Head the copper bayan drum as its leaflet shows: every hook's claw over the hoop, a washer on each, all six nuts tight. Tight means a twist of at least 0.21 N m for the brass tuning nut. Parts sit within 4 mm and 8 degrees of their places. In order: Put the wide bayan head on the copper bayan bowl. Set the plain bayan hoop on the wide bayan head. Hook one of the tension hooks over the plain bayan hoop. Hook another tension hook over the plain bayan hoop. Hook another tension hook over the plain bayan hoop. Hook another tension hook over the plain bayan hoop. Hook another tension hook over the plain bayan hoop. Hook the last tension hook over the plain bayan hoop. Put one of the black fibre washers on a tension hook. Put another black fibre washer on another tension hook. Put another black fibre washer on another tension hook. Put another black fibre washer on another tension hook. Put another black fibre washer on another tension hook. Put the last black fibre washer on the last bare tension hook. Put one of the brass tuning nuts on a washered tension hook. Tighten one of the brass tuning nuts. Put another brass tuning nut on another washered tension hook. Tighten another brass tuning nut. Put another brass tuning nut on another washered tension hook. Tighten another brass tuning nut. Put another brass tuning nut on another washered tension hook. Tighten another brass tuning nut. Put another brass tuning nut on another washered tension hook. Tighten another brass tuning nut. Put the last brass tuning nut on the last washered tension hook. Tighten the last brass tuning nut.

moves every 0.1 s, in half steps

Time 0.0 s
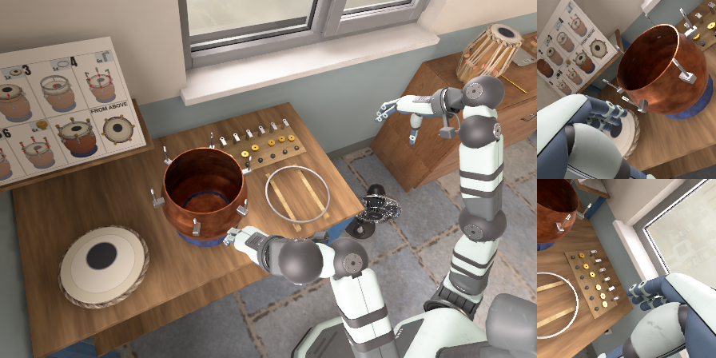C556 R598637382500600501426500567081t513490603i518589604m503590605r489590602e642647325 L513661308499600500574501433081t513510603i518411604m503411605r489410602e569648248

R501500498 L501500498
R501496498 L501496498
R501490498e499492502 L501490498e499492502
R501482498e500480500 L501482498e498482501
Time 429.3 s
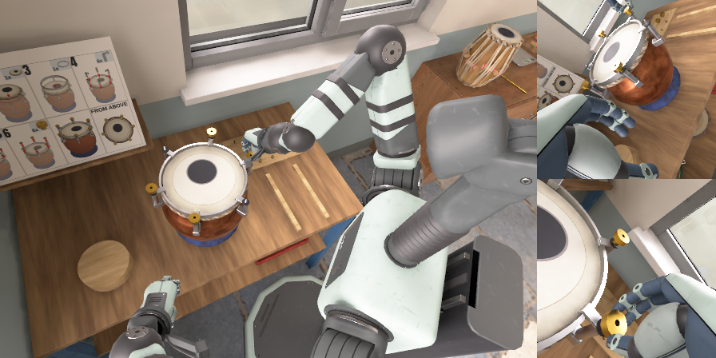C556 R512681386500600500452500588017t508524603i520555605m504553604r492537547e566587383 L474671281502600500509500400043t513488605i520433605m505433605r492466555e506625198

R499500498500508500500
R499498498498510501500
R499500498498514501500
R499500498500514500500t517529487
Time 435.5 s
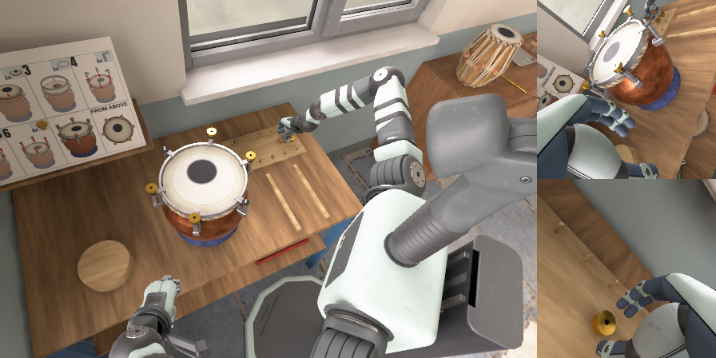C556 R548740458499600499462500593038t512514605i519564606m505564605r492534556e602637423 L474671282502600500509500400043t513488605i520433605m505433605r492466555e506625198

R499504502500516500500
R499506502500516500500
R499508502502516499500
R498512501502516499500
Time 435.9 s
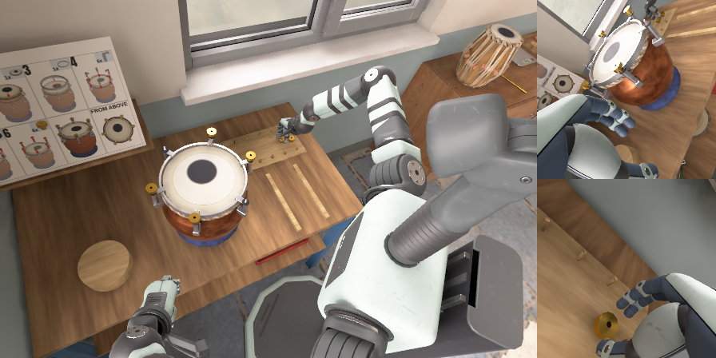C556 R547742458500600500474500597038t512514605i519564606m505564605r492534556e596637423 L474671282502600500509500400043t513488605i520433605m505433605r492466555e506625198

R498518501500510500500
R500522500500504500500
R501514498500502500500
hold
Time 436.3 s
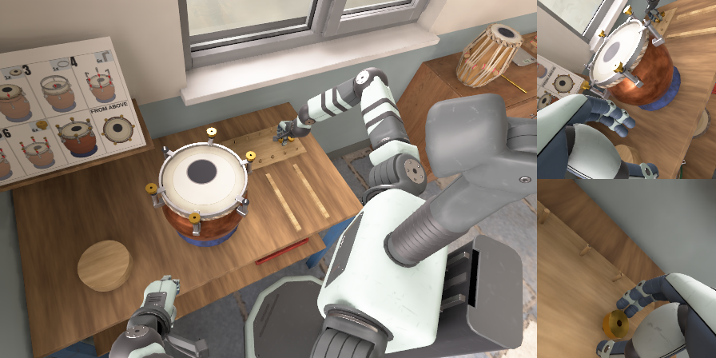C556 R547746459500600500478500597038t512514605i519564606m505564605r492534556e591639423 L474671282502600500509500400043t513488605i520433605m505433605r492466555e506625198

hold
Rt500502500i501498500m500499500
R502498499t500505500i501495500m500496500
Ri500494500
Rt500505500i500494500m500496501
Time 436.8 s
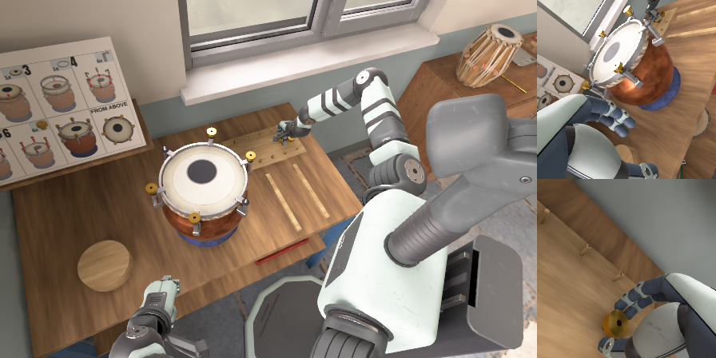C556 R547746459500600500478500597030t512518605i520559606m505561605r492534556e591639423 L474671281502600500509500400043t513488605i520433605m505433605r492466555e506625198

Rt500505500i500494500m500496501
Ri500494500m500495500
Rt500505500i500494500m500494500
Rt500500499i500499500m500494500
